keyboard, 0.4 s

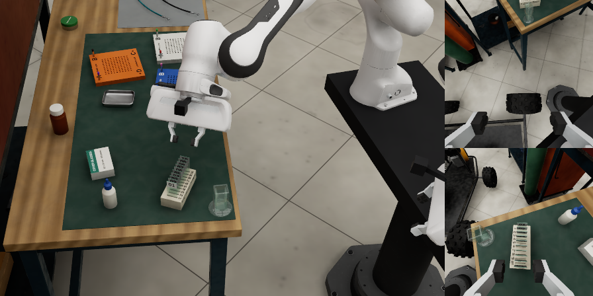R -61 937 999, -16 71 -69, -97 1 24, 35. L 411 854 718, -58 79 17, 37 8 93, 80. Camera 1080, 2 69 72, 100 -3 0

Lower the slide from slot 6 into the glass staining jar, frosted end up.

R> a8 f7 s23 e3
